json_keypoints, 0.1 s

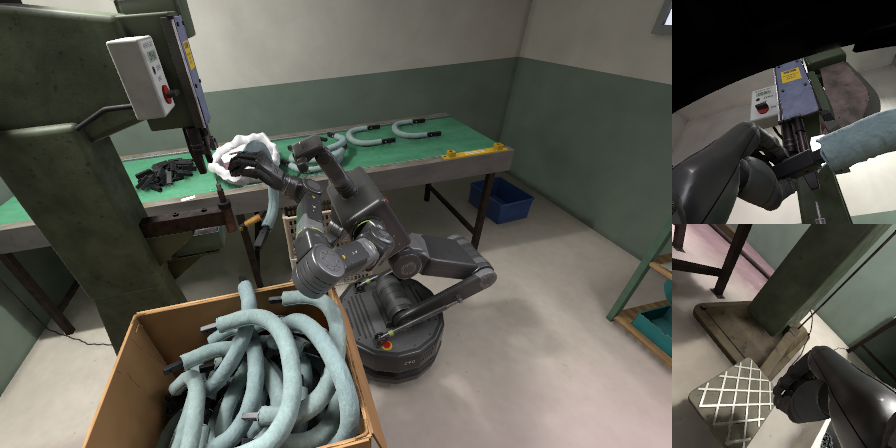R 507 -133 232, 16 5 -99, 93 31 17, 0, tips 15 41 124, 21 51 126, 4 49 125, -12 51 122, -27 53 110. L 516 79 1123, 94 -34 -4, -12 -23 -97, 15, tips 16 -29 124, 20 -57 125, 5 -60 124, -12 -63 121, -28 -56 110. Base. Camera 403 977 1494, -15 -81 -57, -97 22 -7
{"right": {"points": [487.8, -139.3, 349.8, 497.6, -135.9, 229.8, 516.3, -129.6, 233.2], "thumb": [14.9, 40.9, 124.1], "index": [21.1, 51.1, 125.6], "middle": [4.1, 49.4, 125.2], "ring": [-12.3, 51.2, 121.6], "little": [-27.5, 53.2, 109.5]}, "left": {"points": [403.4, 120.0, 1127.9, 514.1, 75.5, 1106.2, 518.4, 83.3, 1139.7], "thumb": [15.6, -29.0, 124.4], "index": [20.5, -57.2, 125.1], "middle": [5.1, -60.1, 124.2], "ring": [-12.2, -62.8, 121.1], "little": [-27.6, -56.2, 109.6]}, "base": [0.0, 0.0, 0.000]}

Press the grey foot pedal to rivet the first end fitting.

{"right": {"points": [487.7, -139.3, 349.8, 497.5, -135.9, 229.8, 516.2, -129.6, 233.2], "thumb": [15.2, 44.4, 123.1], "index": [21.1, 47.9, 124.5], "middle": [4.2, 48.9, 124.9], "ring": [-12.3, 51.4, 121.6], "little": [-27.4, 53.8, 109.5]}, "left": {"points": [403.3, 120.1, 1128.3, 514.8, 77.1, 1113.6, 517.3, 81.8, 1133.1], "thumb": [26.0, -74.9, 99.3], "index": [19.7, -36.0, 115.0], "middle": [4.4, -45.7, 117.1], "ring": [-11.7, -56.9, 119.3], "little": [-27.4, -56.8, 109.5]}}
